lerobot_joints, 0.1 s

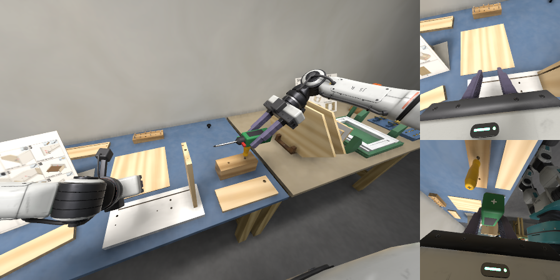R joints 100 68 -100 82 -42 80 -81, 479 -285 244, 0 71 -71, -100 0 0, 42. L joints 109 35 -127 127 -134 66 -73, 493 150 134, 61 1 -79, 0 -100 -1, 44. Torso joints 388. Base. Camera 151 -26 567, 74 -23 -64, -30 -95 0
{"right_j1.pos": 99.5, "right_j2.pos": 67.8, "right_j3.pos": -100.4, "right_j4.pos": 82.0, "right_j5.pos": -41.8, "right_j6.pos": 79.6, "right_j7.pos": -81.0, "right_grip.pos": 33, "left_j1.pos": 109.4, "left_j2.pos": 35.0, "left_j3.pos": -127.2, "left_j4.pos": 126.7, "left_j5.pos": -134.4, "left_j6.pos": 65.7, "left_j7.pos": -72.9, "left_grip.pos": 34, "t1.pos": 387.6, "forward.pos": 0.0, "left.pos": 0.0, "turn_left.pos": 0.0}

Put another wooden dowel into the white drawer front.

{"right_j1.pos": 99.5, "right_j2.pos": 67.6, "right_j3.pos": -100.3, "right_j4.pos": 81.7, "right_j5.pos": -41.7, "right_j6.pos": 79.8, "right_j7.pos": -81.1, "right_grip.pos": 25, "left_j1.pos": 109.3, "left_j2.pos": 35.0, "left_j3.pos": -127.2, "left_j4.pos": 126.6, "left_j5.pos": -134.3, "left_j6.pos": 65.6, "left_j7.pos": -73.1, "left_grip.pos": 34, "t1.pos": 387.7, "forward.pos": 50.7, "left.pos": 0.0, "turn_left.pos": 0.0}
